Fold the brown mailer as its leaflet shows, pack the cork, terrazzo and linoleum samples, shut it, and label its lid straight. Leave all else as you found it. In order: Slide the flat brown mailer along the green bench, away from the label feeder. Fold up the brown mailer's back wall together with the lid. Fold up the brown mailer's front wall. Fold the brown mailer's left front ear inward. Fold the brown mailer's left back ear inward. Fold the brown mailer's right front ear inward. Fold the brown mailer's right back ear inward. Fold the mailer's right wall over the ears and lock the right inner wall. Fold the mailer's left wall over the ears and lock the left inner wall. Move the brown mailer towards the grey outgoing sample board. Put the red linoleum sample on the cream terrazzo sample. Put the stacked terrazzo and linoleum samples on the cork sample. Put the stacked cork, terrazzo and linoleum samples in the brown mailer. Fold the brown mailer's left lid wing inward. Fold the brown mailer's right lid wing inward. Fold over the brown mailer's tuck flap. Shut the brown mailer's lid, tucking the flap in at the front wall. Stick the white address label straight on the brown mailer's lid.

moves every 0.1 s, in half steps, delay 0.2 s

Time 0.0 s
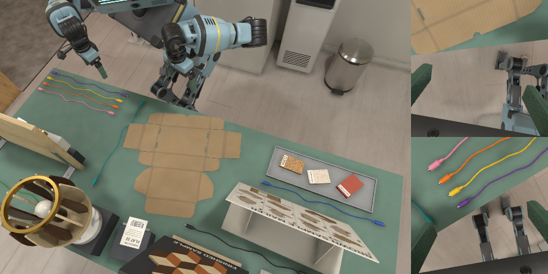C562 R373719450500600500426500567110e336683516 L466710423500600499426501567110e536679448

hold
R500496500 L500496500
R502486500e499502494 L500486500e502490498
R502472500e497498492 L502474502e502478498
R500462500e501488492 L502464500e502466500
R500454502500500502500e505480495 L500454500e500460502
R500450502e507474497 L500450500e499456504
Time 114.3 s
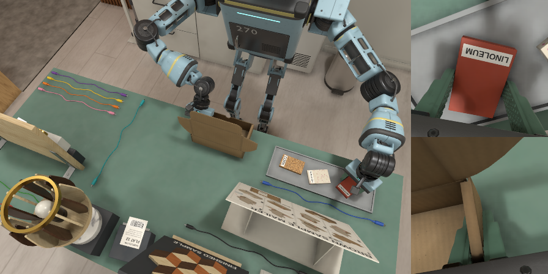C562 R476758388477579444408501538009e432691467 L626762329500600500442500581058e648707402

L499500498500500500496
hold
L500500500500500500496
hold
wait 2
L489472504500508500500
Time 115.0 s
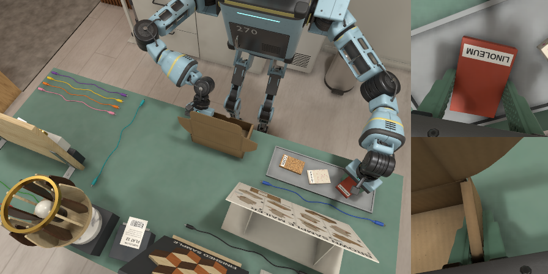C562 R476758388477579444408501538009e432691467 L626762329500600500442500581055e648707402

L475446508500518500500e507478497
L462458513500526500500e503482497
L453484517500532500500
L447498519500534500500
L447500519500536500500
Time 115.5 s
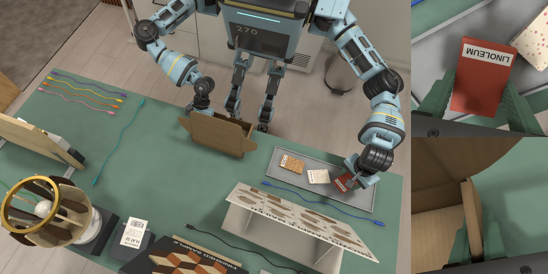C562 R476758388477579443407501538009e432691467 L620754331500600500455500589055e649704402

L447498519500536500500
L449498518500534500500
L449500518500536500500
L451504517500534500500
L466518511500522500500
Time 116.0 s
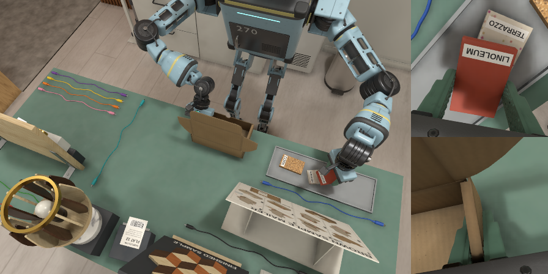C562 R476758388477579443407501538009e432691467 L606754336500600500487500599055e646706401

L486532503500510500519
L498524501
hold
L500500500
L499502498
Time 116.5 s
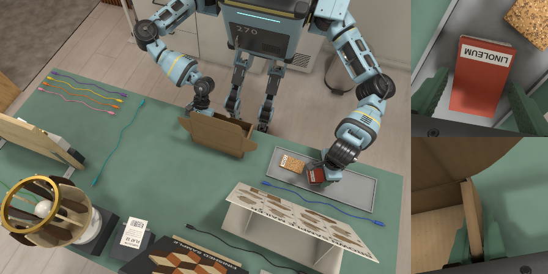C562 R476758388477579444407501538009e432691467 L600758338500600500502500600074e644708401

L499510498
L500516500
L500520500
L500518500
L500512500
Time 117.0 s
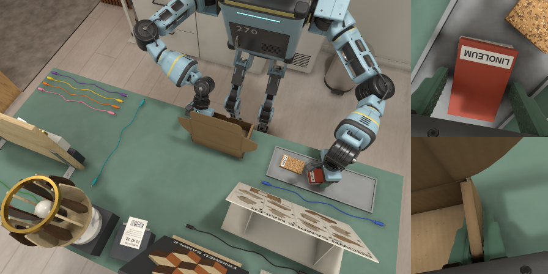C562 R476758388477579444407501538009e432691467 L600761338500600500501500600074e644709401

hold
hold
L500502500
L500498500500500500496
hold
L500498500500500500496
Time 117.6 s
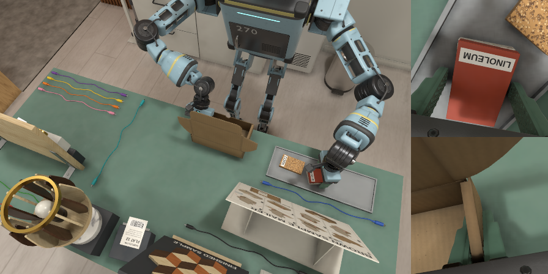C562 R476758388477579444408501538009e432691467 L600762338500600500501500600074e643710401

hold
L500500500500500500496
hold
L500500500500498500496
hold
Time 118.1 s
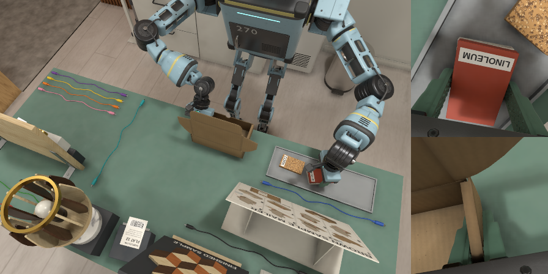C562 R476758388477579444408501538009e432691467 L600762338500600500502500600062e643710401

L500500500500500500496
hold
L500500500500500500496
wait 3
L489472504500506500500
L477446513500514500500
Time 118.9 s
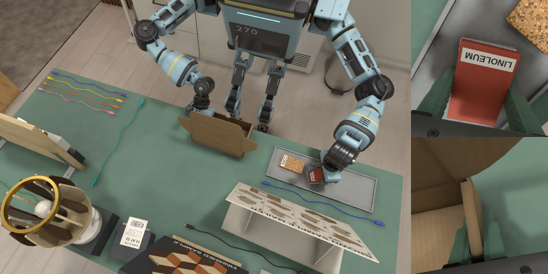C562 R476758388477579444408501538009e432691467 L600762338500600500501500600056e643710401

L459456523498522501500
L444482533500528500500e489494494
L438496538502532499500
L439496535500532500500
L441502534500532500500
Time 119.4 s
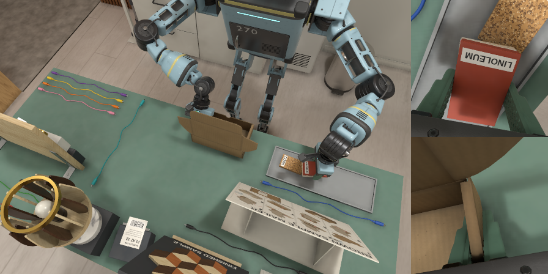C562 R476758388477579443407501538009e432691467 L592754343500600500516500599056e642707400

L446506532500528500500
L465518520500518500500
L486530508500508500518
L496524501
hold
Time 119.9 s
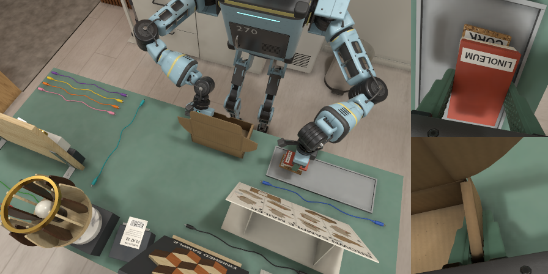C562 R476758388477579444407501538009e432691467 L577755351501600500541500591056e637710398

hold
L500502500
L502508499
L502516499
L500520500
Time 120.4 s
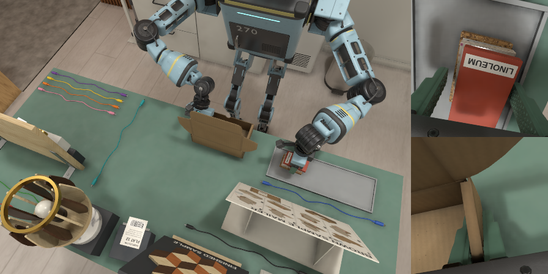C562 R476758388477579444407501538009e432691467 L577759351500600500542500591074e636711399

L498520501
hold
hold
L500506500
hold
hold
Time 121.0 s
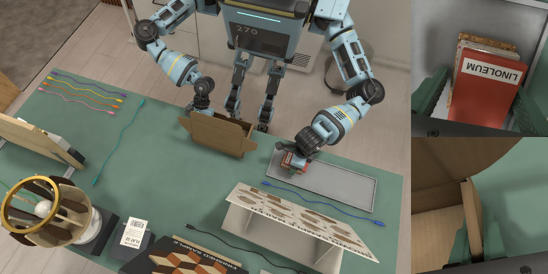C562 R476758388477579444408501538009e432691467 L577762351501600500542500591074e636712399

L500502500
L500500500500500500496
L500498500
L500498500500500500496
L500498500498500501496
L500500500498500501496
L500502500500500500496
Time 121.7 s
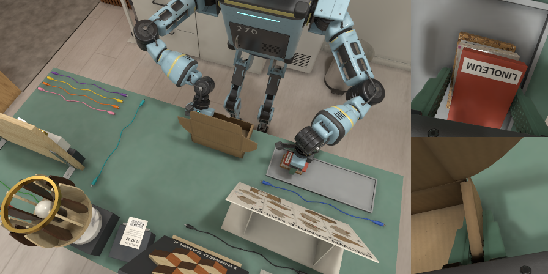C562 R476758388477579444408501538009e432691467 L577762351500600500542500591066e636712399

L500500500502500499496
L500500500500500500496
L499500498500500500496
L500500500500500500496
L500500500500500500496
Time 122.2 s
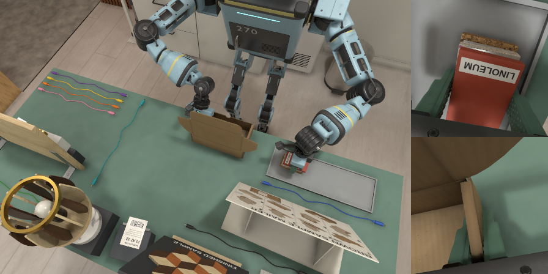C562 R476758388477579444408501538009e432691467 L577762351500600500542500591056e636712399

hold
L500500500500500500496
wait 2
L500456500
L498414501500498500500
L488396503500492500500
L480410510500486500500e488456481
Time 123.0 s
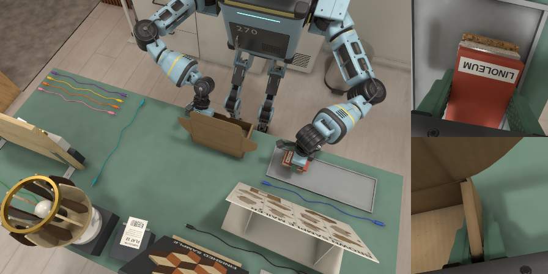C562 R476758388477579444407500538009e432691467 L577756351500600500542500591056e637711399

L465442516500476500500e484460483
L456474520500466500500e476480488
L449490524500464500500e470490490
L451496524500464500500e473488491
L451500524501464502500e471494492
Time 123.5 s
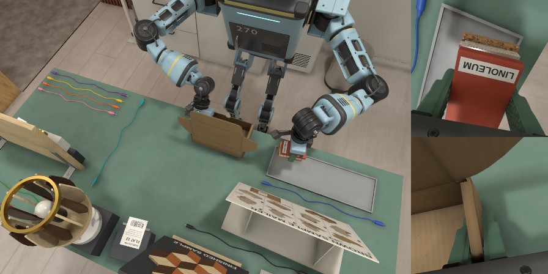C562 R476758388477579443407501538009e432691467 L569739355500600499521500598056e633702395

L451498522501464502500e467500494
L451500524500464500500e467496492
L451498524500464500500e468488491
L451498524500464500500e465492494
L453498523501464502500e462500496
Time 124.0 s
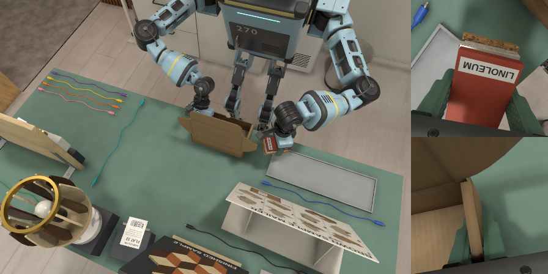C562 R476758388477579444407501538009e432691467 L555739362500600500487500599056e624700392

L451500524501464502500e462504498
L451500524500464500500e461504498
L451496522500464500500e460492497
L451498524500464500500e462484496
L451498524500464500500e461488498
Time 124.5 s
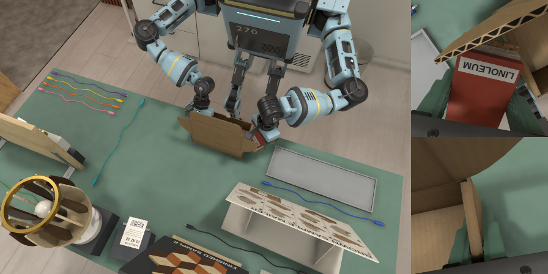C562 R476758388477579444408501538009e432691467 L542739368500600500454500589056e614700391

L451498522498464501500
L451498524499464503500
L451500524501464502500
L452498521500464500500
L453500523500464500500
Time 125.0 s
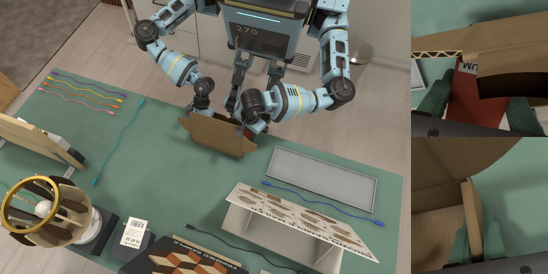C562 R476758388477579444408500538009e432691467 L528739374500600500427500568056e602698391

L451506524500464500500
L454520520500468500500
L469546514499478503500
L488572507499490503500e497532508
L498582501e503534507
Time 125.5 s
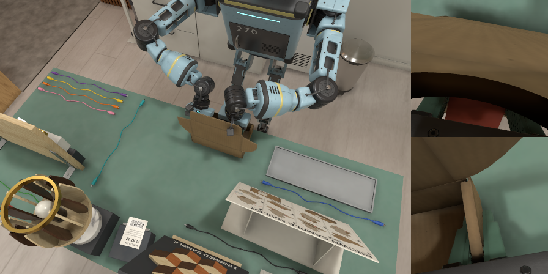C562 R476758388477579444408501538009e432691467 L515742380500600500409500541056e590700394

L499574498e502532510
L500558500
L500536500500500500518
L503518501
L500504500
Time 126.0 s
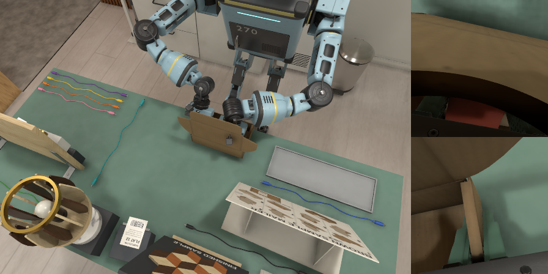C562 R476758388477579443408501538009e432691467 L515761381500600500408500539056e589709397

L500500500
hold
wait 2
L500458500
L500414500
L501396497
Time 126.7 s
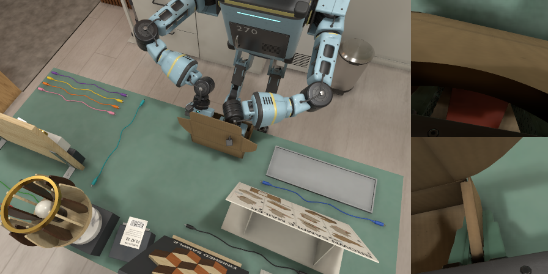C562 R476758388477580444408501538009e432691467 L515762381500600500408500539074e589710397

L506404498501498504491
L518426491506496515500e538472483
L528452483510496526483
L535474480511496532500
L533486480511494534491
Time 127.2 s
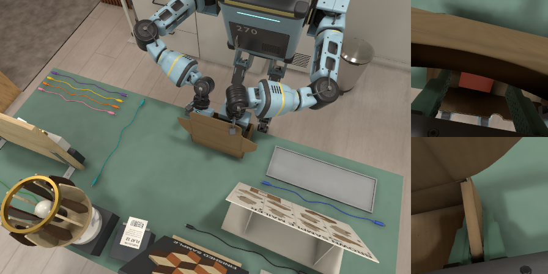C562 R476758388477580444408501538009e432691467 L516739380494600501408494538065e593700393

L533492480511494534500
L535492480511494534491
L535492480511496534500
L534492478511494534492
L534492478511494532500
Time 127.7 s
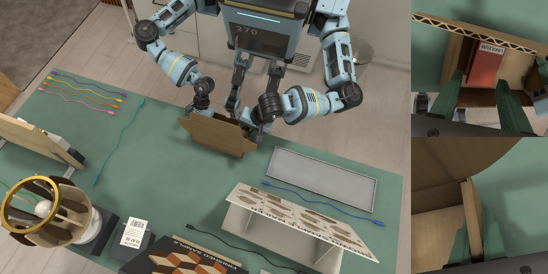C562 R476758388477580444408501538009e432691467 L526734374463593510413462531038e615707393

L537492479511494532491
L537490479511494534500
L535490480511496534479
L534490478511496532500
L535490475511494532500
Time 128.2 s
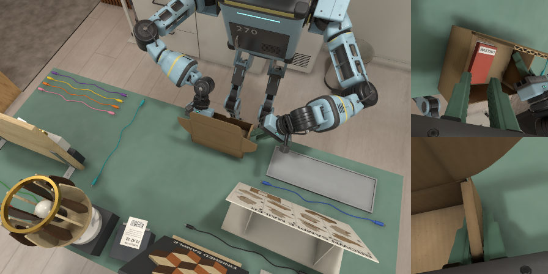C562 R476758388477580444408501538009e432691467 L536731368435575515428434521021e633715399

L536490471511494532500
L530492462511494532500
L511502440508496525500
L485514424505496517500
L454520439e431496474
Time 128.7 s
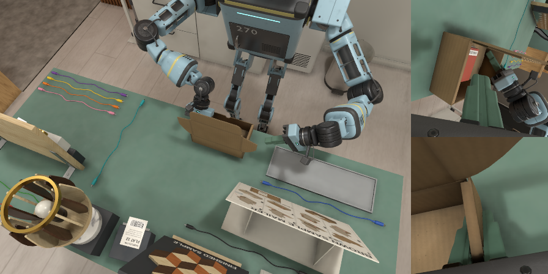C562 R476758388477579444408501538009e432691467 L546728360415550517451413511000e642722406

L430522465
R500502500496500501500 L416520499
R500502500 L415518525
L446508521
L482504509500500500500
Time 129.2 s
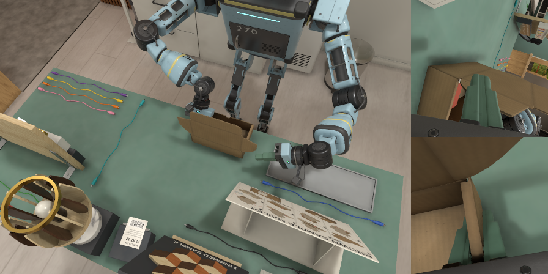C562 R476758388477579444408501538009e432691467 L533733348411542517459409508000e625723401

hold
L500500500
hold
hold
L505500507500490500500
L509500512500480500500
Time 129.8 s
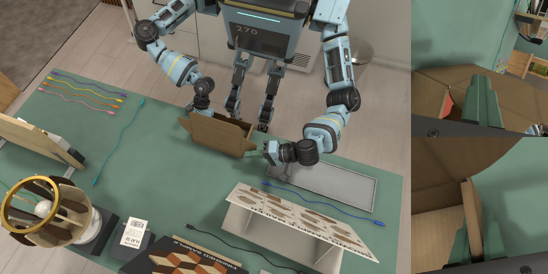C562 R476758388477579444408501538009e432691467 L526735351411542517458409508000e622724401

L510502515500478500500
L508500514500478500500
L508500514501476497500
L508500514501472497500e546498514
L508500514500472500500
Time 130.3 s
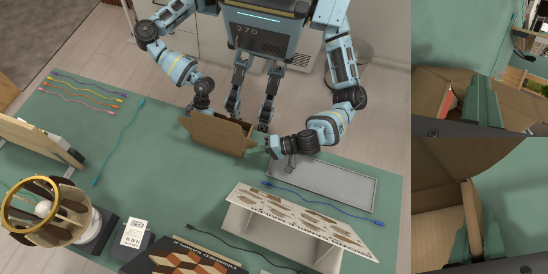C562 R476758388477579444408501538009e432691467 L528735354410543503457410501000e631727405

L505502513500472500500
L504500509500470500500
L502500510502470499500
L500500511502470499500
L500500511500470500500
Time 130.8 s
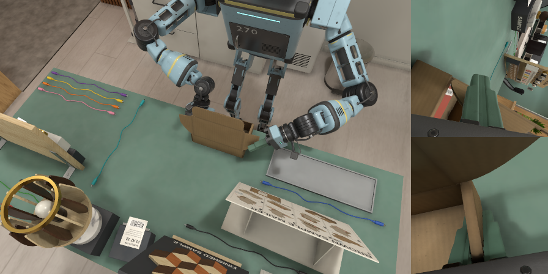C562 R476758388477579443407501538009e432691467 L530735357413544478457410490000e641727409

L500498511500470500500
L499498509502470499500
L499500509502468499500
L499500509501468497500e468534517
L497498508499468498500e463532515
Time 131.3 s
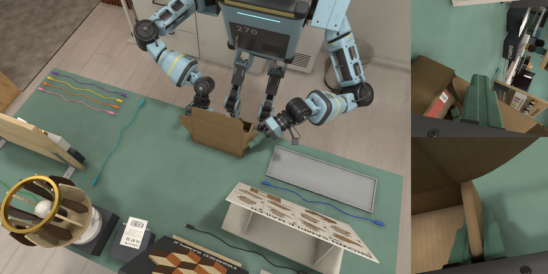C562 R476758388477579443407501538009e432691467 L530735360422545456461410478000e640734413

L495498509500470500500
L496498510502470499500
L496496512501470497500
L495494515501472497500
L493494516504476499500
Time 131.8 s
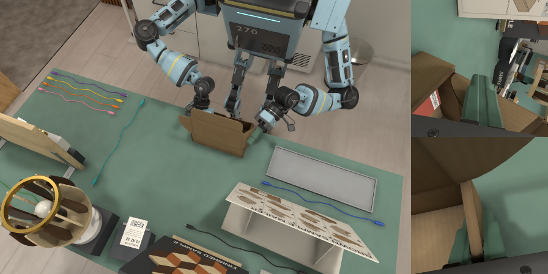C562 R476758388477579444407501538009e432691467 L530734363438545436469411467000e630742418

L490494517504480499500e453510501
L486494519503482497500
L478492515505486496500
L470490512507490495500
L465494505507498495500
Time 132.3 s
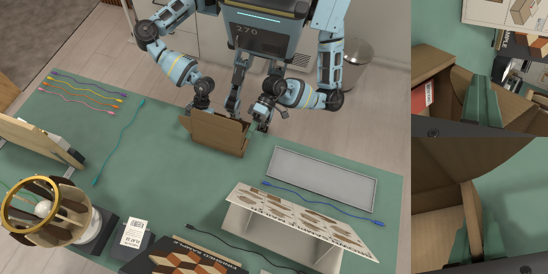C562 R476758388477580444408500539009e432691467 L528732367454547425476412460000e617747420

L464496497507504495500
L464500491507508495500
L467500487505508496500
L471502481503508497500e483484485
L471504477504508499500e487482484
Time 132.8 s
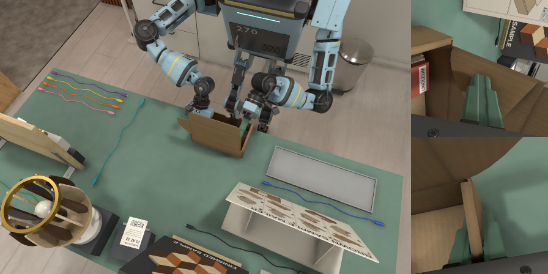C562 R476758389477579444408501539009e432691467 L520731367457553427473415454000e605745417

L475506475506508498500
L480508476505508496500
L487506484
hold
hold
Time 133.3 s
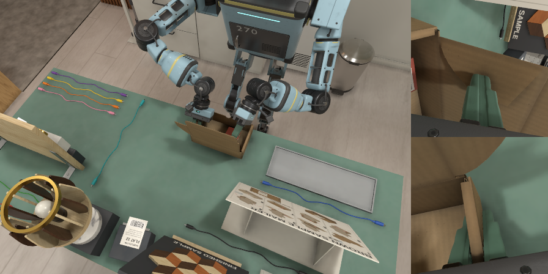C562 R476758388476579444408500539009e432691467 L513731362454557432468418453000e601741414

L501500504
L520492529
L540484557e528514510
L552478570e534514510
L548480567e528512510
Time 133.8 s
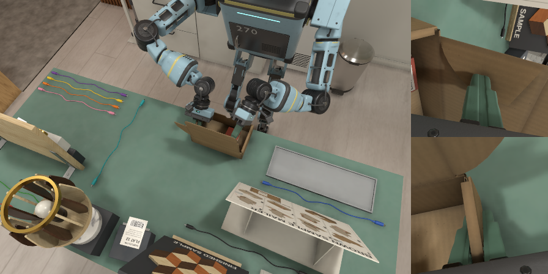C562 R476758388476579444408500539009e432691467 L514731364453557433467418453000e602741414

L531488541
L512496515
L503500501
hold
hold
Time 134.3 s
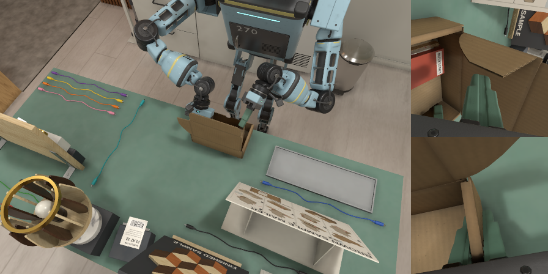C562 R476758388477579444408501539009e432691467 L523727377453557433467418453000e608744416

hold
R500500500498500501515 L503504503497510488500
R501492502498500501526 L508508503493520477513
R506462510 L510510504491522471500
R509428522498500501508 L509510507490524470500
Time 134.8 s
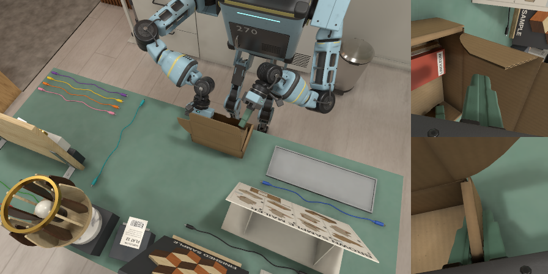C562 R476758388477579444408501539012e432691467 L523727377453558434463419455000e608743415

R507414527498498494500e479454523 L509508507491524471487
R501422525499498486496e471458535 L509510505491524471503
R491448516501496476500 L509510505491522471500
R485476510503494469496 L509512505491522471507
R479486506500496463500 L509510505491524471500
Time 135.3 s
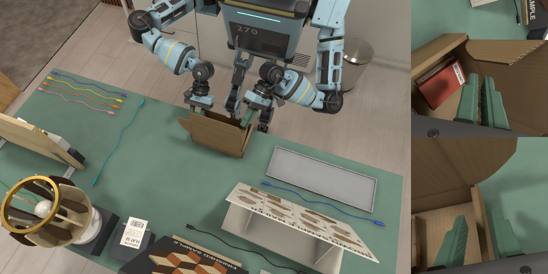C562 R477741394481579442408506538030e427683472 L526729378456565438434430474013e613737410

R479490506499496464496 L510508504491524471504e511472478
R478488504499494464500 L510508504493522471500e509472479
R480488504500494463496 L510510504493522471504e506474483
R481488506500494463500 L509510505492524473500
R479490506500494463496 L510510504491524471504
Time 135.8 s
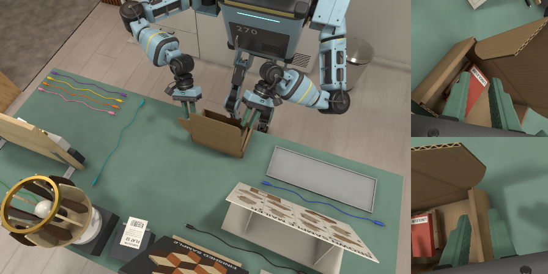C562 R472736396511581442412535533022e418684488 L529732380462572442414450495024e615731405

R478486504499494464500 L512508504491522471500
R479486506499494464486 L510508504491522471504
R479486506500496463500 L510508504491524471500
R479486506500496463512 L510510503491524471504
R480486504501494465500 L509516501492522473500
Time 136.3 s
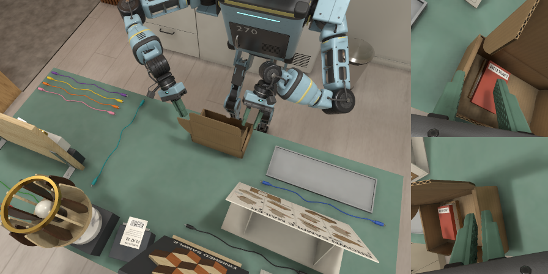C562 R466733397541572444428563528000e414688500 L531734381469576443405475519036e616725401

R478484504500494463494 L507524497492520473495
R477484501499494464500 L502546488495514483500
R473488491499494466500e504524494 L493568481500506494487e512514508
R466498464499494470500e513524463 L489574478
R465506439498496479500 L492562480
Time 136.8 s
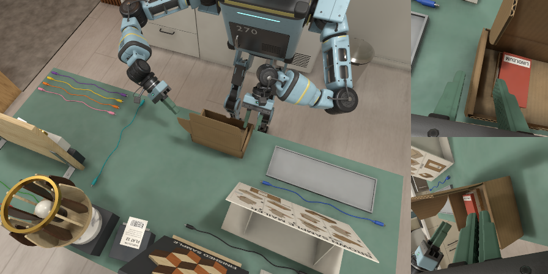C562 R460728398565554446452584526000e414695505 L533741380476579443408500538035e617723400

R488518425500498489500 L495538487
R519524424
R557522437
R577518454
R554512479
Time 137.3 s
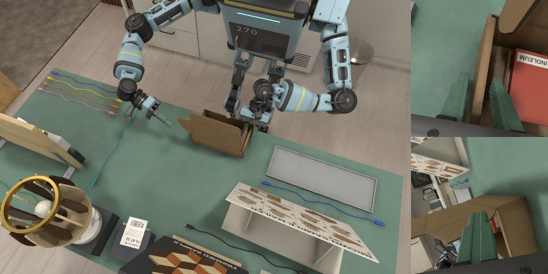C562 R456731383575542449466591524000e420702488 L531754376476579444408500539026e619726402

R519504494
hold
L500500500
hold
hold
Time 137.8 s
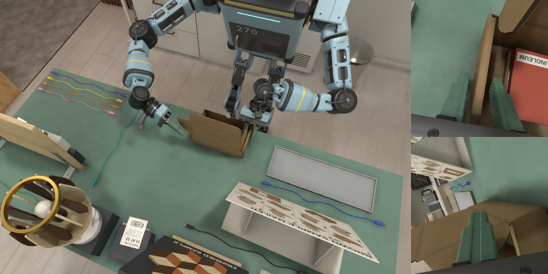C562 R466733377574542448465591524000e424704483 L531754376476579444408500539026e619726402

hold
L501500502
hold
L502500499
hold
